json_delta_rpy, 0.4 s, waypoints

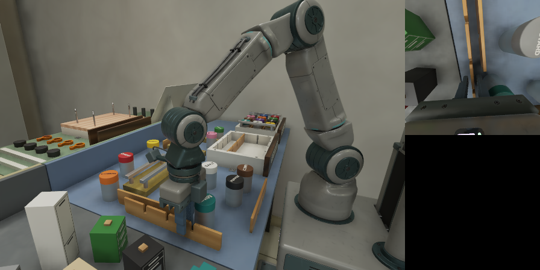R 370 333 33, 0 0 -100, -6 -100 0, 19. Base. Camera 181 673 363, 38 -87 -30, -91 -41 2

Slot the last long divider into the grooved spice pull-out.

{"arm": {"position": {"x": 0.0, "y": 0.1, "z": -7.1}, "rotation": {"roll": 0.1, "pitch": -0.1, "yaw": 0.0}}, "base": {"forward": -0.1, "left": 0.0, "turn_left": 0.0}}
